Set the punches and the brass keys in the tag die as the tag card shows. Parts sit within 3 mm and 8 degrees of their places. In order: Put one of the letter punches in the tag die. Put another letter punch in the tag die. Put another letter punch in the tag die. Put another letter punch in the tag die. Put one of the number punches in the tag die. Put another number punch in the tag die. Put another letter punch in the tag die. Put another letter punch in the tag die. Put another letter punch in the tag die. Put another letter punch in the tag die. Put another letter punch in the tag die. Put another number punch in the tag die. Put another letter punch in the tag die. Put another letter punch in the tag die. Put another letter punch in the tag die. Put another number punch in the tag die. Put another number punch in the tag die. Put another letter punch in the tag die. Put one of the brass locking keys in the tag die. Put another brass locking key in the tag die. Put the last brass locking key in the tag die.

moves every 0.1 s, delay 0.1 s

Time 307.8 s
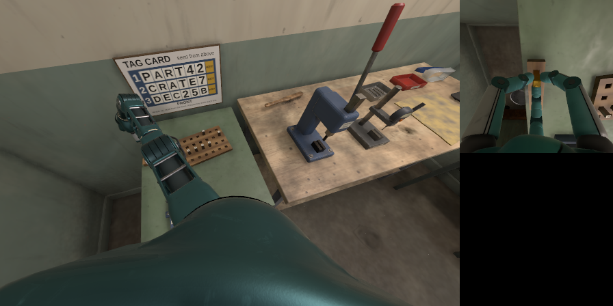C558 R401647366498600505598503478012t500486652i514508652m488507652e461591307

R500489500e500490500
R500483500e500483500
R501477499e500480500
R501472499e500478500
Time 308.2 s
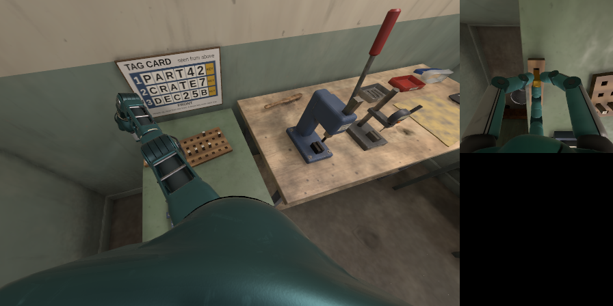C558 R401646366498600505598503478012t500486652i514508652m488507652e461590307

R501474499e499477500
R500477500e499477500
R500479500e499477500
R500479500e499477500
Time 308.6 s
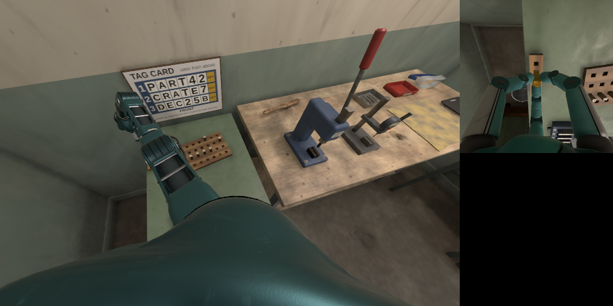C558 R402645366498600505598503478012t500486652i514508652m488507652e461590307

R500477500e499477500
R500477500e500478500
R500478500e500479500
R500479500e500479500
